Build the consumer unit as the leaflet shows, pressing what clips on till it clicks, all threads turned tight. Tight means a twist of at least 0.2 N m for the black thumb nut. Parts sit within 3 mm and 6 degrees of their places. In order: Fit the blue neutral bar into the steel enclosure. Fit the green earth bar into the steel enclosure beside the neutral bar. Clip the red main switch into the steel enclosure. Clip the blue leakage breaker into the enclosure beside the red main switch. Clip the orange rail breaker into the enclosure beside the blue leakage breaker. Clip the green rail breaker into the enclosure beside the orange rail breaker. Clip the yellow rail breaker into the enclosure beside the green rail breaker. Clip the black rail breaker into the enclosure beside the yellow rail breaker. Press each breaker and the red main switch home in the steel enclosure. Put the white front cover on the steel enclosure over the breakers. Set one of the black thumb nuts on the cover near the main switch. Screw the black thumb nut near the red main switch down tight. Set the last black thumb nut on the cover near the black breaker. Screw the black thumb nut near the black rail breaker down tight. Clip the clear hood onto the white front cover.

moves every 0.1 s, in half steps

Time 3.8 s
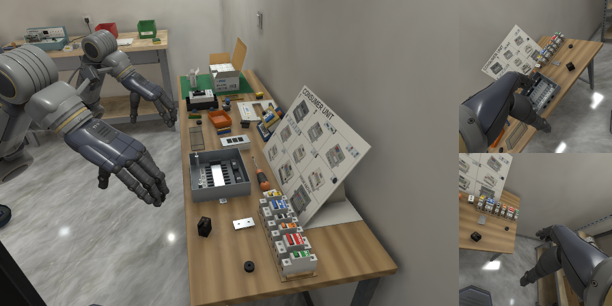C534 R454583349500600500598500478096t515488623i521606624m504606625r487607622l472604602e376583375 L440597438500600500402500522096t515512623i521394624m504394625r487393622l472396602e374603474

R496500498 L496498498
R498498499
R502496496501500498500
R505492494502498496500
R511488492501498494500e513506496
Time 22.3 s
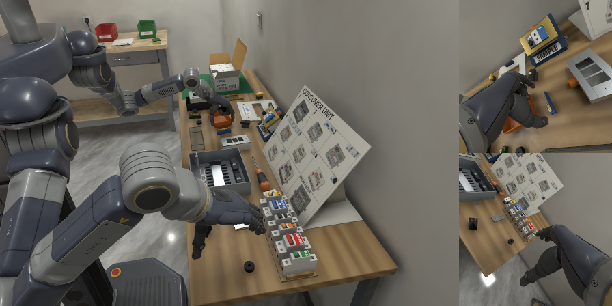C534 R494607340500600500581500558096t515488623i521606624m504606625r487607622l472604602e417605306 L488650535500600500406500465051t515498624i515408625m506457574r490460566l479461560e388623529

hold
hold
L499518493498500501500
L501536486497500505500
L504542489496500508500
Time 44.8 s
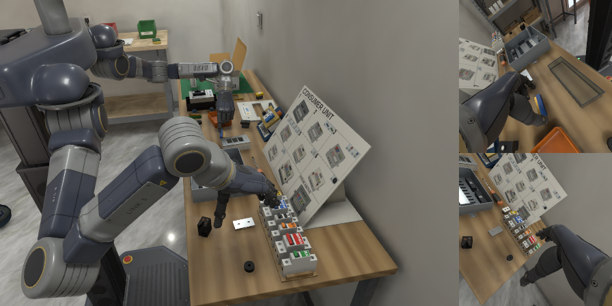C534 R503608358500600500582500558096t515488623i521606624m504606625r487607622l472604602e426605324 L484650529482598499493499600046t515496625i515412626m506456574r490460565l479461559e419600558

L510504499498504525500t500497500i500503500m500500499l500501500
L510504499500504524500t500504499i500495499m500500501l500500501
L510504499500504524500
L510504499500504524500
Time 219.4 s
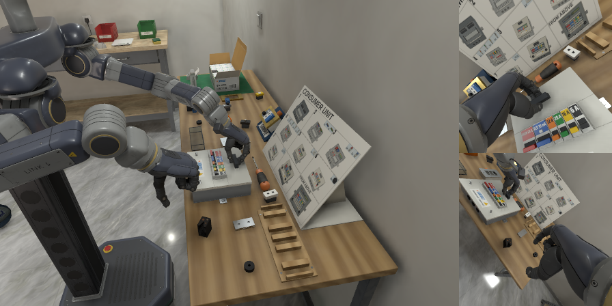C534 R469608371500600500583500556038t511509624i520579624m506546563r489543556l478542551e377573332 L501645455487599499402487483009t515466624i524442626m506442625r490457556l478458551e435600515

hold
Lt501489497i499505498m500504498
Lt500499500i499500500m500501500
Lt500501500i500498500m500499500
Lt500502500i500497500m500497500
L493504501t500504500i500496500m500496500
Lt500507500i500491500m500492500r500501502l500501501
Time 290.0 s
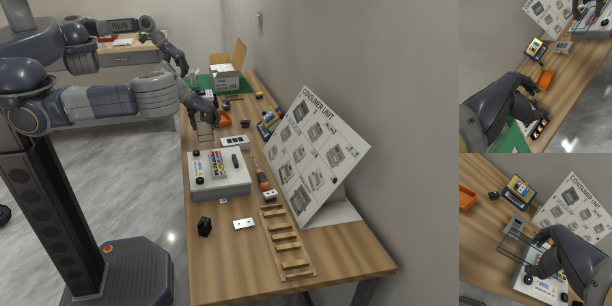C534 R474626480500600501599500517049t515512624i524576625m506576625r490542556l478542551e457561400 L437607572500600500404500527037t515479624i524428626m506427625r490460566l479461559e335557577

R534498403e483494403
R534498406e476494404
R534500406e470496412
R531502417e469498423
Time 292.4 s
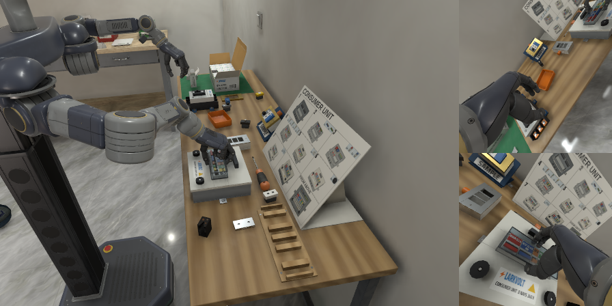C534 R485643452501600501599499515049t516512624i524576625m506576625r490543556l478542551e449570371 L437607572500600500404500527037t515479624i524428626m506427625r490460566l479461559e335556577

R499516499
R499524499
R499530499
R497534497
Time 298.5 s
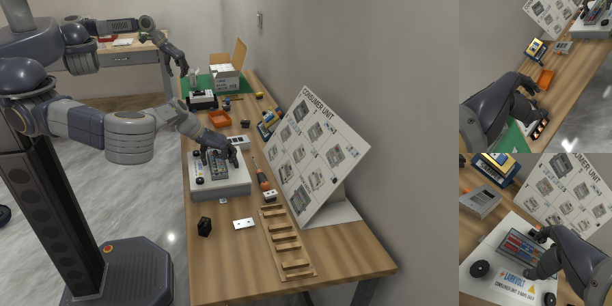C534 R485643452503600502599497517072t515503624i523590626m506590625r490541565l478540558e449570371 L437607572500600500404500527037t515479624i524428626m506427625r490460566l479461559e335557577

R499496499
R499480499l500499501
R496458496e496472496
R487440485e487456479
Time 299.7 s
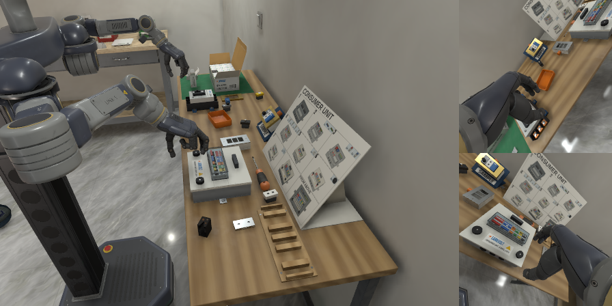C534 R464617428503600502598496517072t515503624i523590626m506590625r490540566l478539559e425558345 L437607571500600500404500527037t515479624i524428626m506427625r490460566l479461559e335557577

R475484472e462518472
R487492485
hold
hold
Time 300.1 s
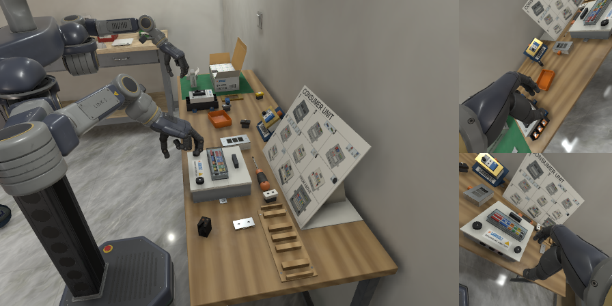C534 R462616425503600502598497517072t515503624i523590626m506590625r490540566l478539559e419561342 L437607572500600500404500527037t515479624i524428626m506427625r490460566l479461559e335556577

hold
hold
hold
hold
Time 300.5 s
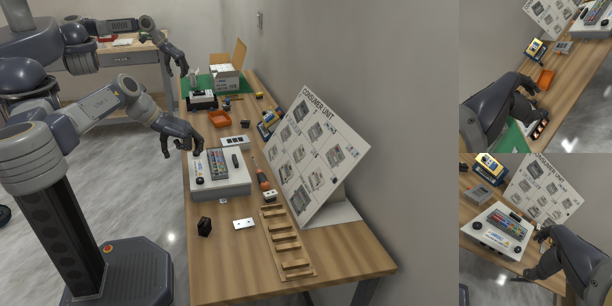C534 R462616425503600502598497517072t515503624i523590626m506590625r490540566l478539559e420561342 L437607572500600500404500527037t515479624i524428626m506427625r490460566l479461559e335556577

hold
hold
hold
hold
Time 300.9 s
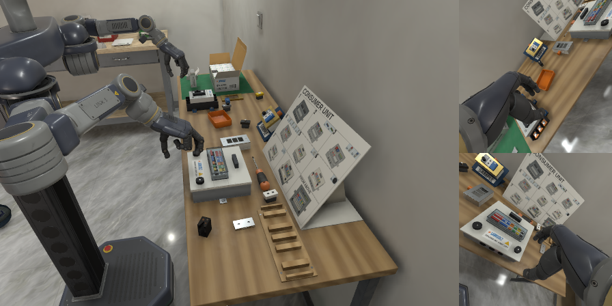C534 R462616425503600502598497517072t515503624i523590626m506590625r490540566l478539559e420561342 L437607572500600500404500527037t515479624i524428626m506427625r490460566l479461559e335556577

done
